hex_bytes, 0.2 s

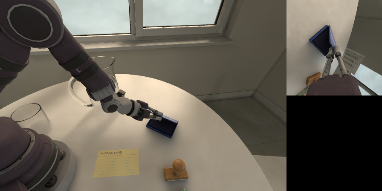R 50 330 281, 68 65 33, 36 -70 62, 2. Camera 395, 0 65 76, 100 0 0

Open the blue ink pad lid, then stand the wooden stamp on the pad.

7F787080098B81D72DFEE
